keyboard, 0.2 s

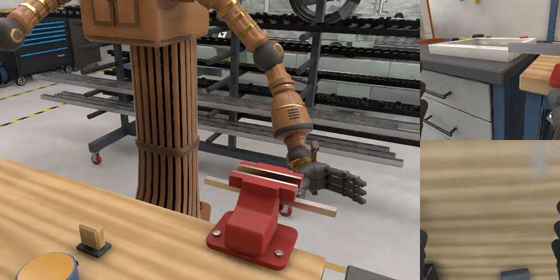R -764 261 830, 0 100 0, 89 0 -45, 126, tips 0 -75 145, 23 74 147, 0 74 147, -23 74 147. L 287 457 720, 7 -8 -99, -99 11 -8, 126, tips 0 71 147, 23 -74 147, 0 -74 147, -23 -74 147. Camera 495, 0 40 92, 100 0 0

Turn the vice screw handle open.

L> f2 x1
